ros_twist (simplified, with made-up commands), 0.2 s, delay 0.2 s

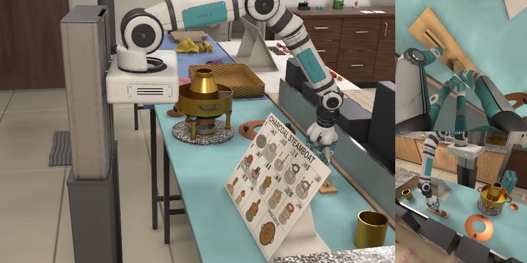R 663 122 71, -2 17 -98, -12 98 17, 48, tips 0 -67 146, 8 -3 146, 9 12 147, -8 11 148, -7 -3 146. Base. Camera 136 -1436 847, 6 92 -39, 100 -6 2

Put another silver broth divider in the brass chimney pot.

twist: {linear: {x: 0.000, y: 0.000, z: 0.000}, angular: {x: 0.00, y: 0.00, z: 0.00}}
gripper: {position: 0.032}
thumb: {thumb_x: 0.000, thumb_y: 0.000, thumb_z: 0.000}
index: {index_x: -0.011, index_y: 0.003, index_z: -0.011}
middle: {middle_x: 0.000, middle_y: 0.000, middle_z: 0.000}
ring: {ring_x: 0.010, ring_y: -0.018, ring_z: -0.006}
little: {little_x: 0.007, little_y: 0.003, little_z: -0.002}
cmd_vel: {linear: {x: 0.000, y: 0.000}, angular: {z: 0.00}}
